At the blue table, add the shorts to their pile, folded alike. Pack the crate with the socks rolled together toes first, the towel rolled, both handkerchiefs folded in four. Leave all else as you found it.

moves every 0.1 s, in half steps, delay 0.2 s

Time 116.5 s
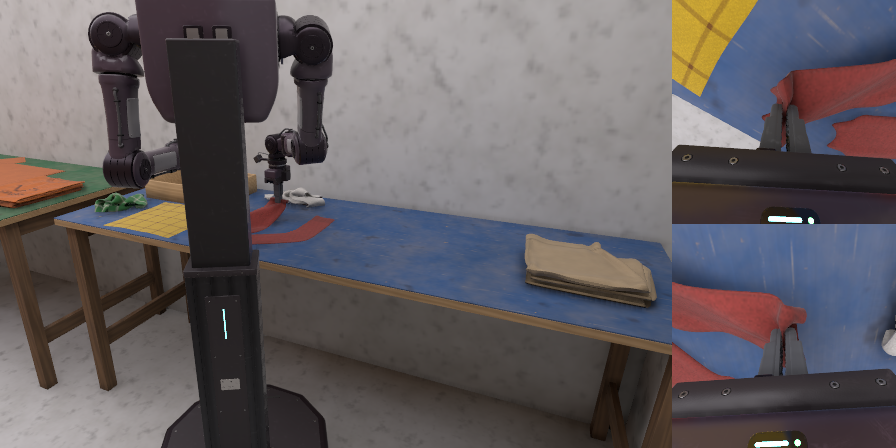C521 R448624654499600501539500592003e480562571 L391624610500600500599500514005e373566523

R545462467 L548462467e520496482
R559466463 L557466462
R567468459 L566468461
R571472458 L570472459
R573478459 L573478459
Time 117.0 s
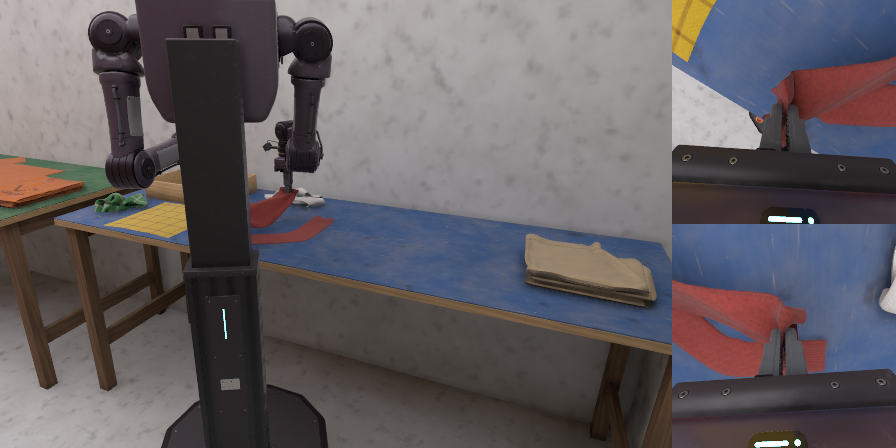C521 R460613645499600500539500592003e475565559 L404613601500600500599500514005e376565518

R569488461 L569488461
R563496464e498502465 L563496464
R559500466e508502465 L559500466
R556502466e510500466 L556502466
R555504468e507500469 L555504468
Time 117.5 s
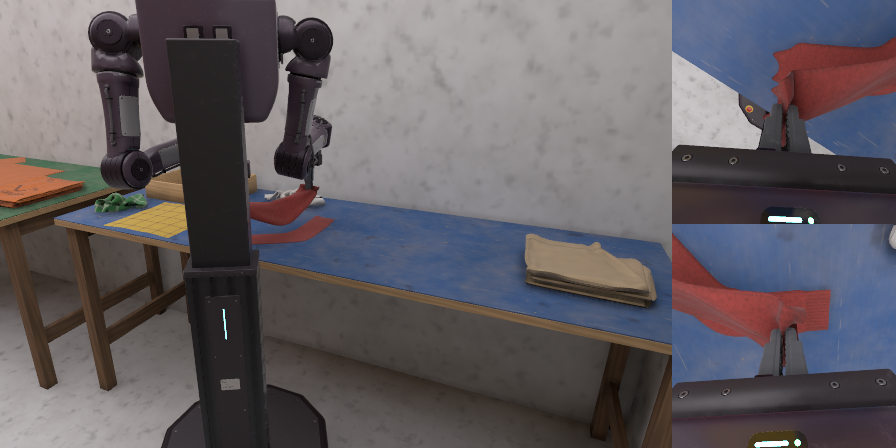C521 R479609634499600500539500592003e473565548 L423609591500600500599500514005e374565519

R554504469e507500472 L554506469
R553506471e507500472 L553506471
R550508471e505500478 L551506472
R539506478e501500486 L542506478
R526506485e503500490 L527508483
